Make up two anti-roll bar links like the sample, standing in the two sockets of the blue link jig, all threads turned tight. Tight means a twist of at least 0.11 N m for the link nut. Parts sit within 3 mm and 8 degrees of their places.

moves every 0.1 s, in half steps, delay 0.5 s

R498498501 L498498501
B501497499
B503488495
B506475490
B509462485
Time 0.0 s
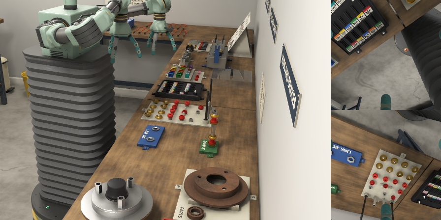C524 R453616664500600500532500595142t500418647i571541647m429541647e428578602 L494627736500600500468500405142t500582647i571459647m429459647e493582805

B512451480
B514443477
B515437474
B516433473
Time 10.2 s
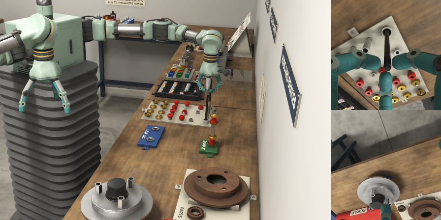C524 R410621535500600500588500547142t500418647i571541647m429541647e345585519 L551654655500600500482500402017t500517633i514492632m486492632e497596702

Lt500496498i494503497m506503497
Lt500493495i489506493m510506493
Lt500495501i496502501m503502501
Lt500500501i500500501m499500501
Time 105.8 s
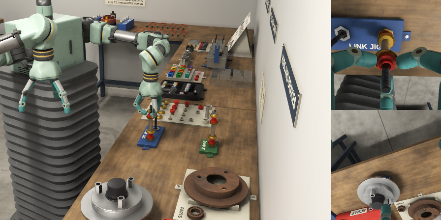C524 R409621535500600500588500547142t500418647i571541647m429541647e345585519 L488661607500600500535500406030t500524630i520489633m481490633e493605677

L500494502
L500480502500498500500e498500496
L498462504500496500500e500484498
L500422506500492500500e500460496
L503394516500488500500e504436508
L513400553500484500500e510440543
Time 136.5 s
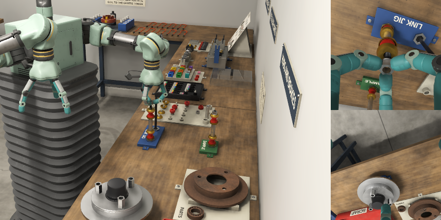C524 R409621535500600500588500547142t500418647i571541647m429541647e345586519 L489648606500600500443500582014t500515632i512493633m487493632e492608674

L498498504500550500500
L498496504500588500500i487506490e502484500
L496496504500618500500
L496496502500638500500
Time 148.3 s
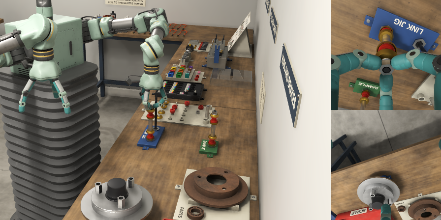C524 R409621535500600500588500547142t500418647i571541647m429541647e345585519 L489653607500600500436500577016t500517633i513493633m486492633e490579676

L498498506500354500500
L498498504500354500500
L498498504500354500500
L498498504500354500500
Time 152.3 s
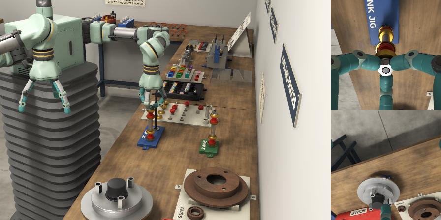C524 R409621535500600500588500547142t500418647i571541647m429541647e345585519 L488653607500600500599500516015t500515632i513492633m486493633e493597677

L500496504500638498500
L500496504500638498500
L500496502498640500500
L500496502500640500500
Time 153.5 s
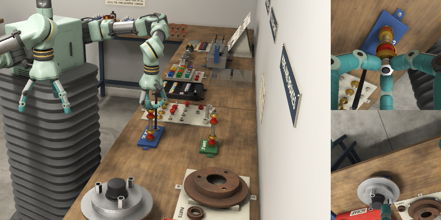C524 R409621535500600500588500547142t500418647i571541647m429541647e345586520 L489653607500600500438500422015t500515632i513492633m486493633e491584677

L498496502500638500500
L498498502500632500500
L500496504500594500500
hold
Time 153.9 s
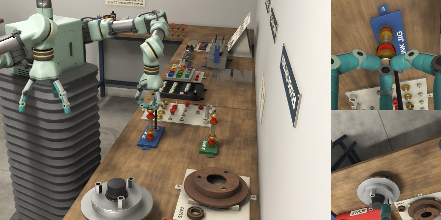C524 R409621535500600500588500547142t500418647i571541647m429541647e345586520 L489653607500600500400500505015t500515632i514492633m487493633e491581676

hold
hold
hold
L498496504498496500500t500497499i496503497m505502497
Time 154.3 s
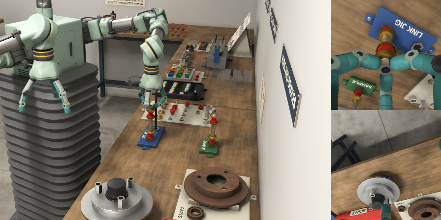C524 R409621535500600500588500547142t500418647i571541647m429541647e345586520 L489653606500600500435500576015t500515632i514492633m487493633e490579676

L498496504498488500500t500500499i499500500m500501500
L498496504500476500500t500502500i501499500m499499500
L498498502500462500500t500503500i503498500m497499500
L498498502500440500500t500503500m497498500
L498498502500416500500
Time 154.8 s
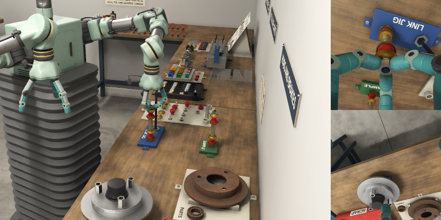C524 R409621535500600500588500547142t500418647i571541647m429541647e345586520 L489653607500600500444499583015t500515632i514492633m487493633e490578676

L500498504500390500500
L500498504500370500500
L500498504500358500500
L498498506500354500500
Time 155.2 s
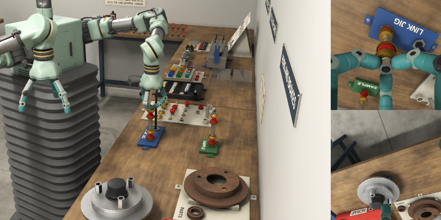C524 R409621535500600500588500547142t500418647i571541647m429541647e345586520 L489653607500600500432500573019t500517632i515491633m485492633e490578676

L498498504500354500500
L498498504500354500500
L498498504500354500500
L498498504500354500500
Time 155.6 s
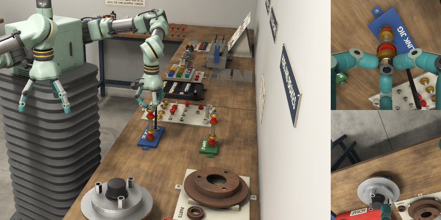C524 R409621535500600500588500547142t500418647i571541647m429541647e345586520 L489653607500600500401500515022t500519632i517491633m484491633e490580676

L498498504500354500500e506528502
L498498504500354500500
L498496504500354500500
L498498504500354500500
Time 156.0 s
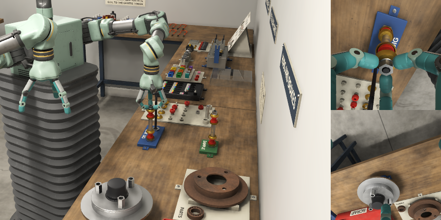C524 R409621535500600500588500547142t500418647i571541647m429541647e345586520 L489653607500600500418500442022t500519632i517491633m484491633e491582676

L498498502500354500500
L498498502500354500500
L498496502500354500500
L498498502500354500500
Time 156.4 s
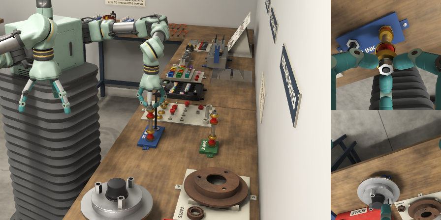C524 R409620535500600500588500547142t500418647i571541647m429541647e345586520 L488653607500600500503500400022t500519632i517491633m484491633e492586677

L500498502500354500500
L500498502500354500500
L500498502500354500500
L498498502500354500500e500536496
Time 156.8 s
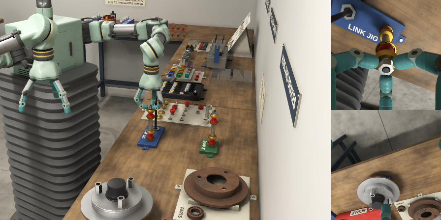C524 R409621535500600500588500547142t500418647i571541647m429541647e345586520 L488653607500600500579500439022t500519632i517491633m484491633e493589677

L498498502500354500500
L498498502500362500500
L500498504500402500500
hold
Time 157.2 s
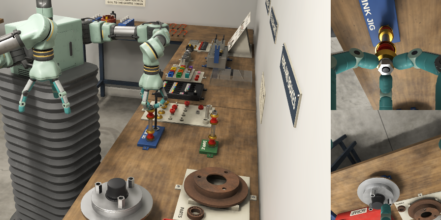C524 R409621535500600500588500547142t500418647i571541647m429541647e345586520 L488653607500600500598500522022t500519632i517491633m484491633e493594677

hold
hold
hold
Lt500495501i495502500m505503500
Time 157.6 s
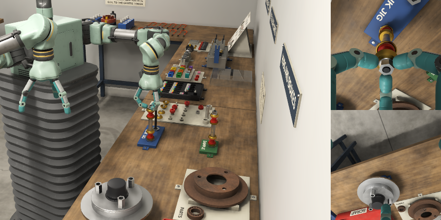C524 R409621535500600500588500547142t500418647i571541647m429541647e345586520 L488653606500600500555500583022t500519632i517491633m484491633e493599677

L498496502500504500500
L498496502500514500500t500495500i495503500m505503500
L498496502500528500500t500500499i499501499m501501499
L500498504500552500500t500498498i496503497m504502497
L498498504500576500500t500495496i494504494m507503494
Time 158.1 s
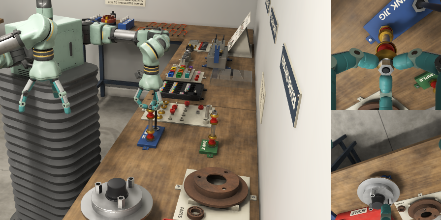C524 R409621535500600500588500547142t500418647i571541647m429541647e345586520 L489653607500600500536500593022t500519632i517491633m484491633e493601677

L498498504500602500500t500493496i492505494m509504494
L498498504500620500500
L500496504500632500500i492506494
L500496504500636500500
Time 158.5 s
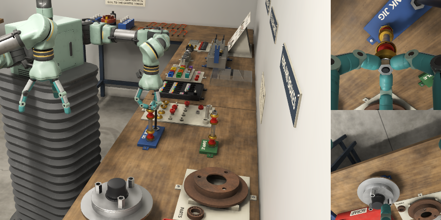C524 R409621535500600500588500547142t500418647i571541647m429541647e345586520 L488653606500600500545500589015t500516633i513492633m487493634e493600677

L500498504498638500500
L498498504498638500500
L498498504498636500500
L498496504500636500500e496484494
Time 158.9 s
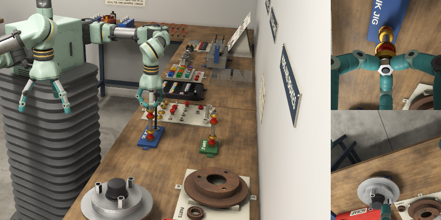C524 R409621535500600500588500547142t500418647i571541647m429541647e345586520 L488653607500600500588500547015t500515633i513492633m487493633e493596677

L500498504500636500500
L500498504500638500500
L500498504500638500500
L500498502500636500500
